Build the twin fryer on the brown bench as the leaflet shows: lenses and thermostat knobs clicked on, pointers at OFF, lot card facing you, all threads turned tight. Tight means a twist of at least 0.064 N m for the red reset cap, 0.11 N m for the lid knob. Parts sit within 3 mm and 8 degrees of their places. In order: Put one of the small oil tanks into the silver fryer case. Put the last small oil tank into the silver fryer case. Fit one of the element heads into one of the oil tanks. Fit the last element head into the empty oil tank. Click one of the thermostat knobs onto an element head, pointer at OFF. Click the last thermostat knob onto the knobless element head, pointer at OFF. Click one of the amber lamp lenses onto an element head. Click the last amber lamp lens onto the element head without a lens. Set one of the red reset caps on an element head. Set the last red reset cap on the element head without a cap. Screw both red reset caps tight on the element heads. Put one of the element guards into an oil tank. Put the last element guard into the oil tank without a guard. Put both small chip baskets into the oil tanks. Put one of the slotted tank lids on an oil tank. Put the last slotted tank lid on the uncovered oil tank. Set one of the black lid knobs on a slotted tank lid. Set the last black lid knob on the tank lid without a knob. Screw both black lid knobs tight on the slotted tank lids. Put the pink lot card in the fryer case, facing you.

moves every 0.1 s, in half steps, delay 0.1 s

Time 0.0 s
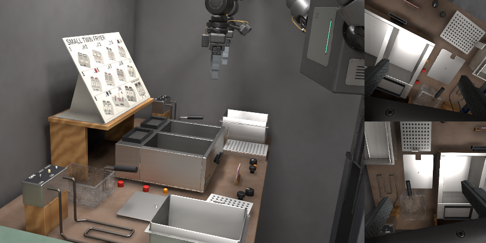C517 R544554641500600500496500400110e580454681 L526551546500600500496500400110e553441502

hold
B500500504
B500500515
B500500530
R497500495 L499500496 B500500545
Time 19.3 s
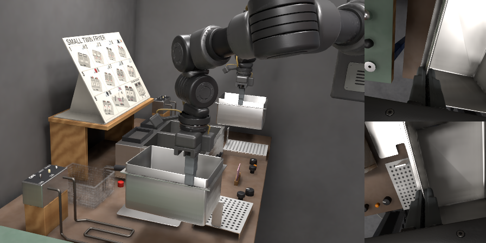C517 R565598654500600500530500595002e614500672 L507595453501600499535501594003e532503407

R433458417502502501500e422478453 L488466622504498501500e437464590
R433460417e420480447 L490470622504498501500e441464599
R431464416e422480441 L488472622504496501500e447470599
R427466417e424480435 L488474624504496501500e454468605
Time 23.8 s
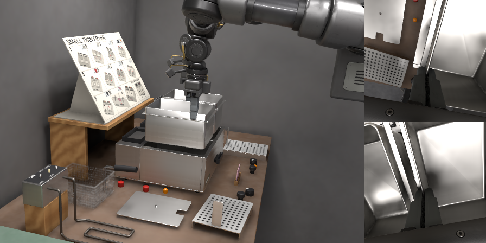C517 R509586591500600501527499596002e565497609 L513587544501600501527499596003e512495487

R501520496502498499500 L500522500
R501534496 L500536500
R501542498 L500542500
R502556499 L502556501
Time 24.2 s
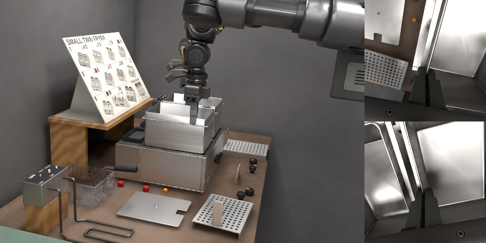C517 R509593590500600501526499597002e564501608 L513593544501600501527499596003e512500488

R502568501 L502568501
R502576501 L502576499
R502576501 L500576500
R502560499 L500560500e502536515
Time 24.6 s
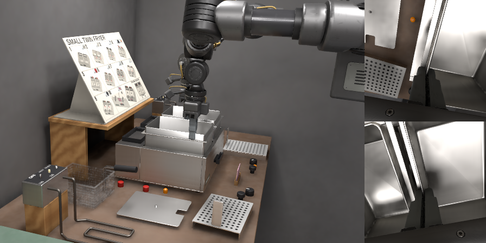C517 R509607591500600501526499597002e564512605 L513608544501600501527499596003e512510490

R502542499 L502542501
R502524501 L502524501
R504516501 L503516497
R502506499 L500506500
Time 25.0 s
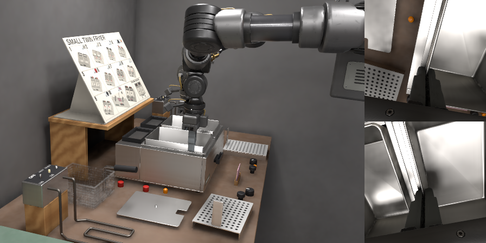C517 R509614591500600501526499597002e564518602 L513615544501600501527499596003e513514491

hold
hold
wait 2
R502502501500500500510 L502500501500500500510
R502502501500500500507 L502500501500500500507
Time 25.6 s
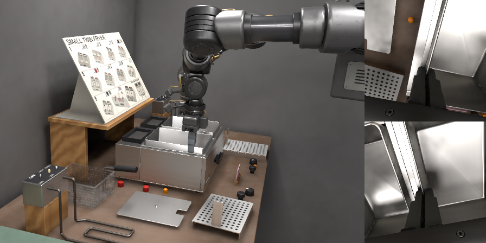C517 R509615590500600501526499596002e564518603 L513615544500600501527499596003e513514492

hold
L500500500
hold
hold
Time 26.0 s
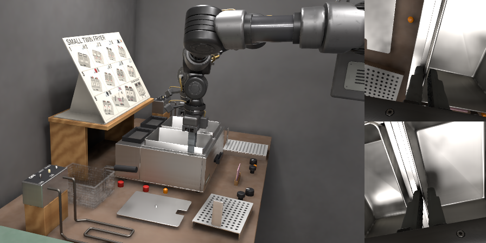C517 R509615591500600501526499596009e564518602 L513615544500600501527499596009e513514492

R501486498 L500490500
R502466501 L500470500
R503442505 L499448498
R506426514 L496430493
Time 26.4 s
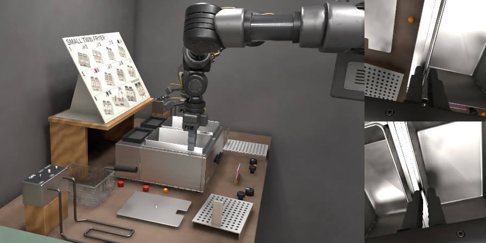C517 R509611590500600501526499596009e564516603 L513612544500600501527499596009e512513491

R512426537500500500540 L490430472500502500540
R520444571501500502540 L473442444499500502540
R528468600501500504540 L460466417501500504540
R532488616500500506540 L452484402500500506540
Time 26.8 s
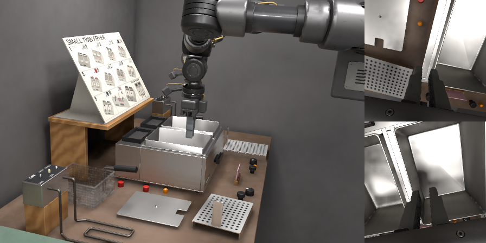C517 R513598602498600502526499597029e567504619 L508599535498600501527499596026e510503480

R534500621500500506540e547480606 L450496395500500506540
R537506620500500506540 L448502394500500506540e500492402
R535506617500500506540 L450506397502500507540e506492406
R535508619500500506500 L450508395502500507528
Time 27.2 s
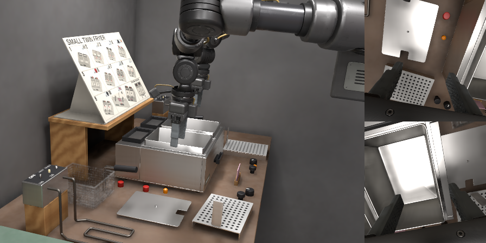C517 R518599623494600502526500596079e574501634 L499599517495600502527500596077e510502465

R534510621502500507500 L450508395500500506500
R535510619 L448506394500500506500
R533510619503500505500 L450508395500498506500
R534510621500500506500 L448510394502498507500
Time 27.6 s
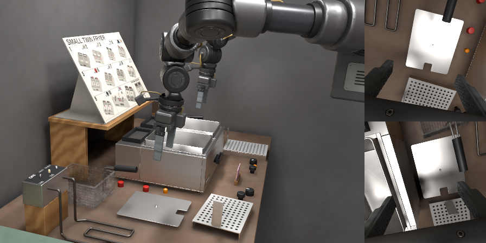C517 R525601646490600503526500597098e585502649 L490600497490600503527500596098e512501447

R535510619500500506500 L450510395e525502426
R535510619501502504500e545518543 L450510397501500504500
R531510605e534524533 L457508408
R524510585e526532525 L466508427
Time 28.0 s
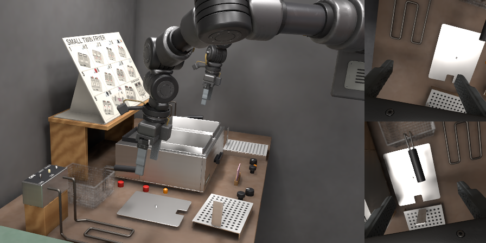C517 R532603671487599503527500596098e596505660 L479603475487599503527500596098e518503429

R515504555 L476502455
R507502525 L489502480
hold
hold
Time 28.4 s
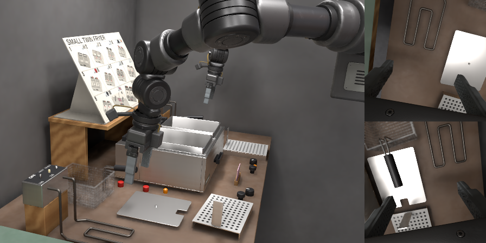C517 R534603678487599503527500596098e598507662 L476603469487599503526500596098e519503426

R500500500
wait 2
L500500500
R501502498
L500500500
hold
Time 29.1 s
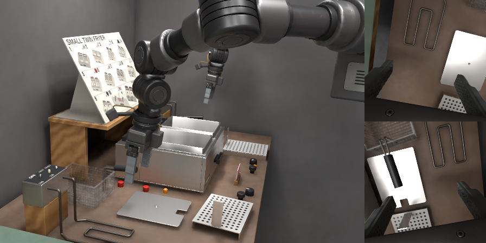C517 R534604678487599504527500596098e598508662 L476603469487599503526500596098e519503426

hold
hold
R500498500 B507500500
B519500500
B533500500
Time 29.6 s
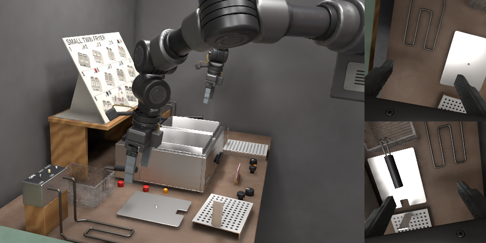C517 R532603679486599504527500596098e595508663 L474602470486599504526500596098e516503428

B544500499
B554500499
B559500499
B560500499
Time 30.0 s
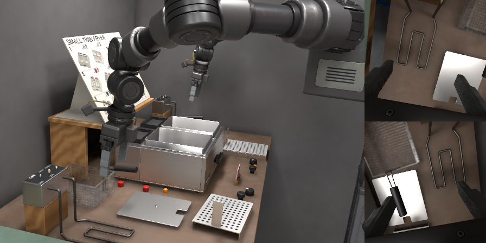C517 R512604688487599503527500596098e576508672 L454603479487599503527500596098e497503436

B558500499
R502498499 L502498499 B553500499
B544500499
B533500499
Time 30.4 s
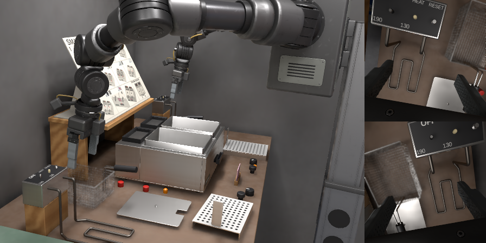C517 R492604698487599503527500596098e556508681 L433604489487599503527500596098e476503446

B519500500
hold
hold
hold
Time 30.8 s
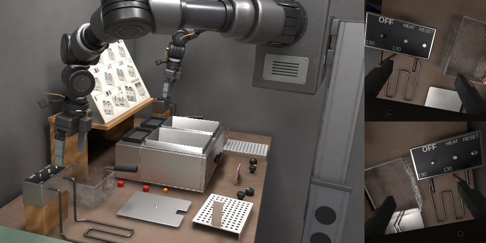C517 R488604699487599503527500596098e551508683 L429603491487599503527500596098e472503448

hold
hold
hold
hold
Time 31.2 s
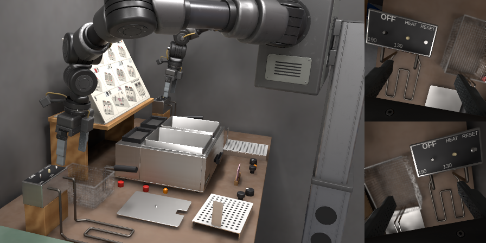C517 R488604700487599504527500596098e552508683 L429604491487599503527500596098e472503448

hold
R509498513 L501500484
R510504530 L493504467
R515512553 L487514446
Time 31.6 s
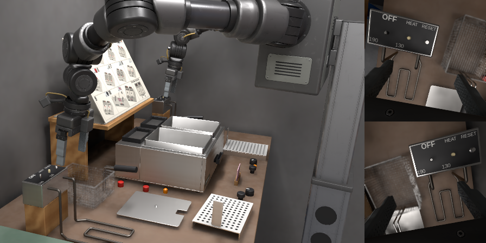C517 R489604702487599504527500596098e552508683 L429604488487599503527500596098e473504446

R516518559 L484520437
R513524548 L487526448501500502500e516530474
R505526526501498502500 L490528470
R502520509 L497522489
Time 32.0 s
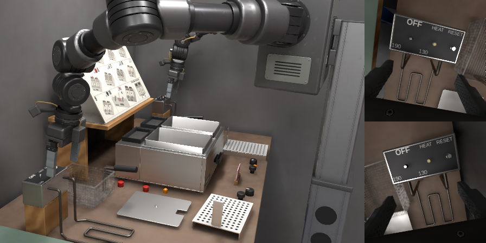C517 R491608711487599503527500596098e551512682 L426608478486599504527500596098e476508441

L499510498
hold
hold
hold
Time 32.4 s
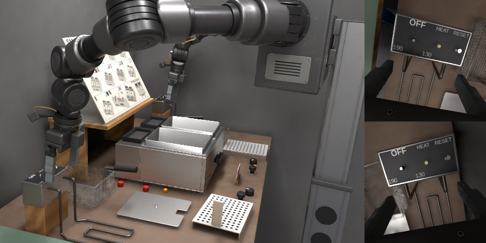C517 R491609711486599504526500596098e552513682 L426610478486599504527500596098e476509441

hold
hold
L498500499
hold
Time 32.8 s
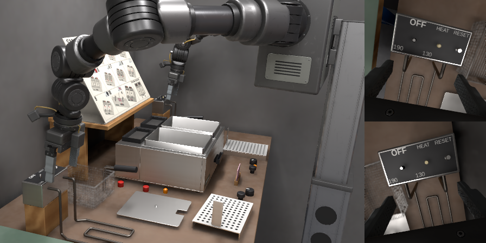C517 R491609711486599504526500596098e552513682 L426610478486599504527500596098e476509441

hold
R500498500
hold
hold
R498506501 L498508499
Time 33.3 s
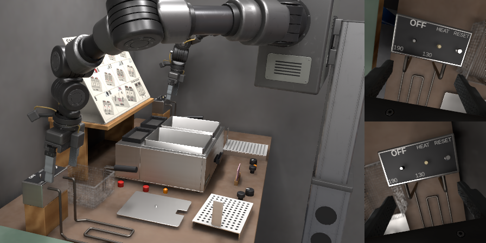C517 R491609711486599504526500596098e552513682 L426609478486599504527500596098e476509441

R495512503 L496516501
R493518502 L494526500499500498500
R491520502501502498500e483530480 L493534502
R491534502 L493540502
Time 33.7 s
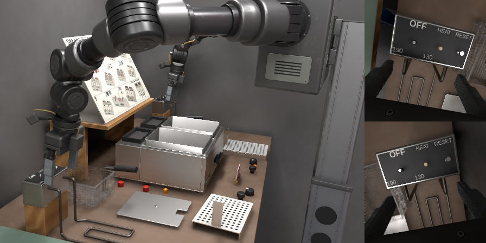C517 R490611711486599504526500596098e549516680 L425613478487599504527500596098e474511444

R493546502 L496540501
R494544500 L498532501
R496532501 L498522499
R498520501 L498514501
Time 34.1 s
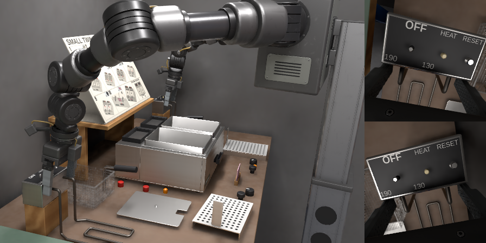C517 R489618712487599504527500596098e546524675 L424620478487599503527500596098e473515446

R498512501 L498508501
hold
R498504501
hold
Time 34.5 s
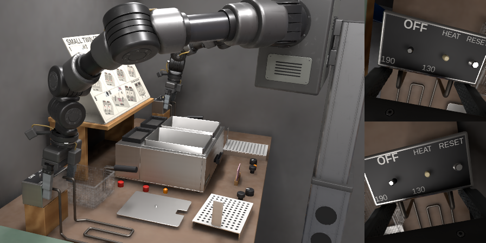C517 R489621712487599504527500596098e544527673 L424621478487599504527500596098e473516447

R498500499499500502460 L500500500500500500460
R500498500499500502460 L500500500499500502460
R499500502500500500460 L500500500499500502460
R499500502500500500460 L500500500500500500460
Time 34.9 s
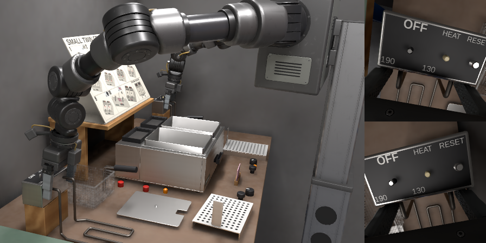C517 R489621712486599504527500596077e545527673 L424622478486599503527500596082e473516447

R500500500500500500490 L498500499500500500460
R500500500500500500490 L498500499500500500490
R500500500500500500490 L498500499500500500490
L500500500500500500490
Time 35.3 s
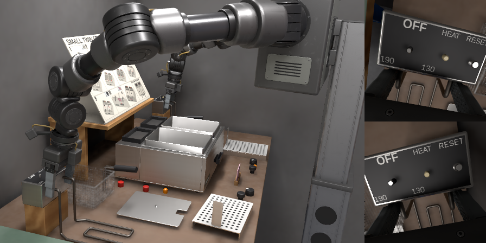C517 R489621712487599504527500596076e545527673 L424622478486599503527500596077e473516447

hold
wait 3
R498484499 L500482500
R498464499 L500460500
R498430499 L500424506
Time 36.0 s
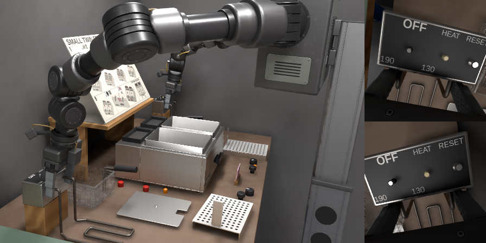C517 R488620712488599504527500596076e545525674 L423620478488599503527501596077e473515446

R502406494501498502500 L509394513501502502500e510440474
R504390472501494502500 L527388535501506502500e510438480
R503394449499490502500 L541400558501510502500
R499408427499486502500 L551420580502514501500
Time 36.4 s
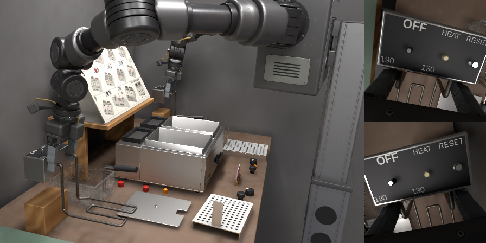C517 R488601707487599504524499597076e551509682 L427601484487599504530500595077e475504443

R498426416499486502500 L552434589502516501500
R497434405499486502500 L555440594502516501500
R499438401498490501500 L557442595501514502500e483464541
R500444398 L559446595501510502500e480464552
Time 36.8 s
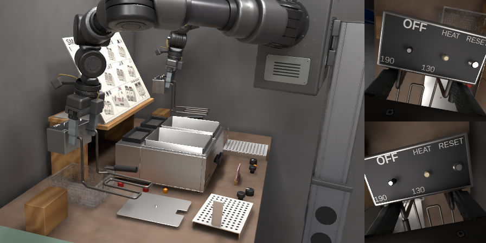C517 R488590693487599503516499599076e555501685 L436591499488599505538500592077e473500446

R501448394499498504500 L560450600501508502500e478468560
R501456392 L559456602e477474570
R500460389499500502500 L559460603e477476577
R498464389499504502500 L557464603501498502500e478476585
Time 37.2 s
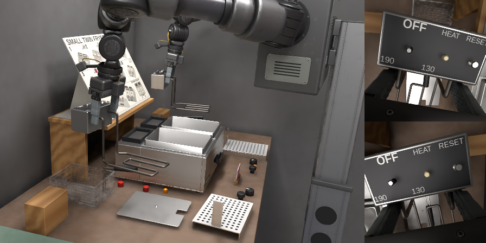C517 R488581670486599503515500599076e554493683 L449582521487599505542500591077e468493461

R498464391499506502500 L555466602501496502500e482472595
R498466389499506502500 L554468606501494502500e488454607
R498466391499504502500e461468457 L554468606502492501500e495452611
R500470391499506502500e457462447 L554468606502490501500e501462613
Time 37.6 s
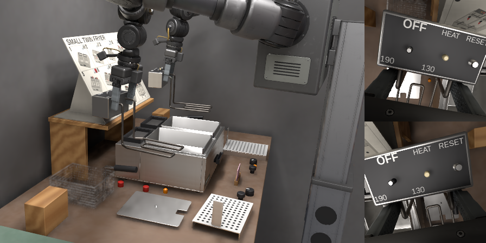C517 R487575649486599503519500598076e547489676 L459577541487599505538500593077e465486482

R498472389499506502500e457464443 L552470606501490502500e506472612
R499474387499508502500e453472440 L552474606501490502500e518460618
R496480388499508502500e454466432 L550478603501490502500e526464621
R499496401499508502500e456478432 L550490599501490502500e527482613
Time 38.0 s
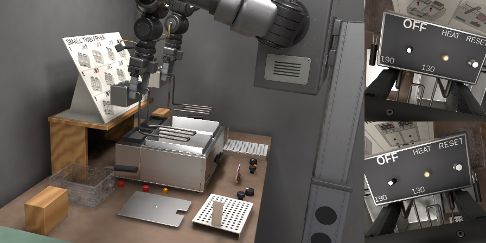C517 R486571627486599504525500597076e538483664 L468573562487599504531500595077e468479504

R502518419e460500444 L545508587501492502500e521506596
R501532448501502502500e471522466 L531528557501494502500e513522569
R499538475e482528484 L514538529e503530539
R500526494e493520496 L505528506e498522514
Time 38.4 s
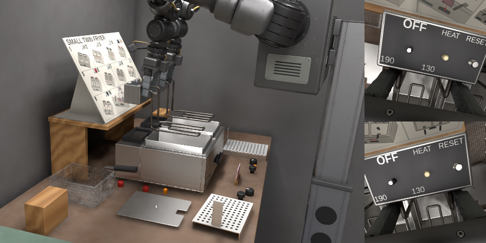C517 R486577616486599504527500596076e531485656 L474578574486599503527500596077e471483519

Re498506499 Le499506502
hold
L505492497
hold
